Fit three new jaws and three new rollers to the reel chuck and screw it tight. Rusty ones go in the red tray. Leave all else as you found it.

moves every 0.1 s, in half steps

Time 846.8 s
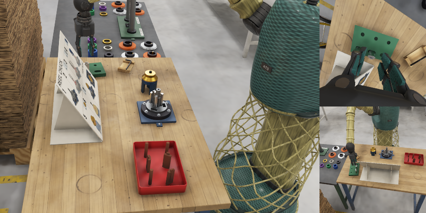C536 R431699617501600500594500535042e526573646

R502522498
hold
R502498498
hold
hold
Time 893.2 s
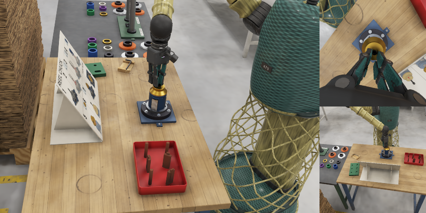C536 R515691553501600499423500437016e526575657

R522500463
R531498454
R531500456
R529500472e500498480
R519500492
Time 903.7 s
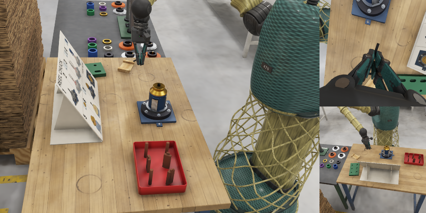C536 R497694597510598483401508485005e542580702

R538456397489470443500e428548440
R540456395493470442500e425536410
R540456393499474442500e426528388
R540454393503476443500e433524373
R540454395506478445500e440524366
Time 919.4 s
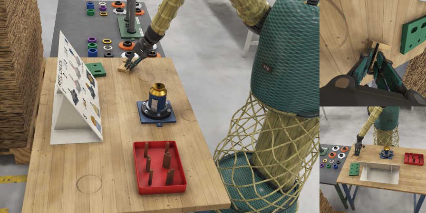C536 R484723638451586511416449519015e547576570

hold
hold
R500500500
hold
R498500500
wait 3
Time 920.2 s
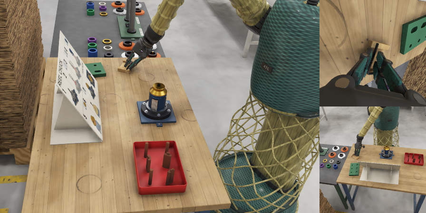C536 R484723638451586511416450519015e547576571

R510480497
R520464496500500498526
R517464494497502494500e525452523
R507476493497502492500e514456535
R501484494499500490500e510456547
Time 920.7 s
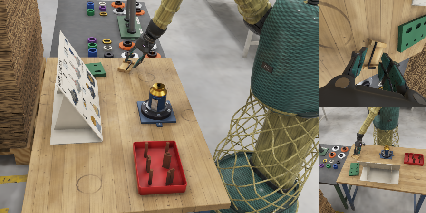C536 R487716637454588510414452520041e552566575

R502486496499500490500e507452564
R504482496497500490500e505446578
R503480494497500490500e506444588
R502482496497500490500e504444606
R501484494497500490500e505446624
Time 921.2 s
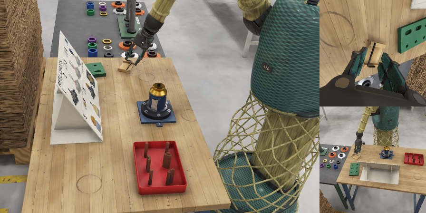C536 R487712636462592509410461521041e554553596

R501482494499500490500e504450640
R502482496499500490500e502458667
R502482496497500492500e500470689
R501482494497500490531e503488695
R499478492497500488500e505506693
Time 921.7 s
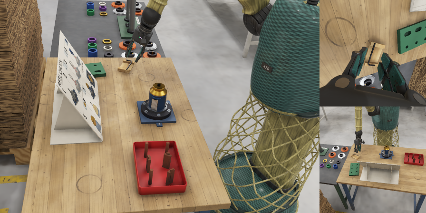C536 R487707634470595507407469521043e555543640

R501476490496500484500e505520677
R503478492496500484500e504526636
R503478492496500484500e504524598
R501478490496500484500e500520570
R501478490496500484500e500518554
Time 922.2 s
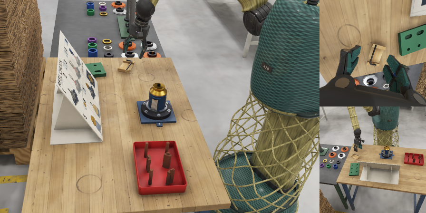C536 R488701632484599504404483522072e556549674

R501480490496500484500e499518542
R501478492496500484508e500516536
R503470488496500484500e502514538
R503468488496500486500e502514534
R501480492497500490500e500510520
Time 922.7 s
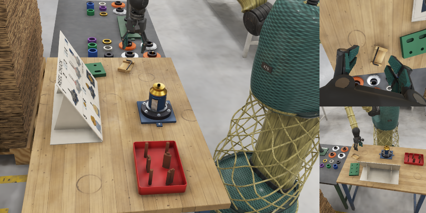C536 R488694629498600500403498522080e556553684

R500492496e499504508
hold
hold
R502500500
hold
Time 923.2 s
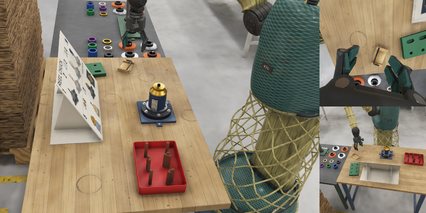C536 R488693629500600499403500522080e556554685

hold
hold
hold
hold
hold
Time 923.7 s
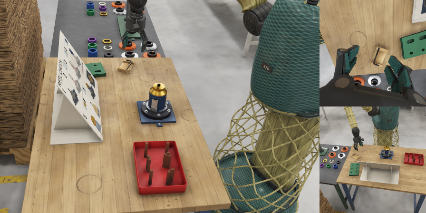C536 R488693629500600499403500522080e556554685

done
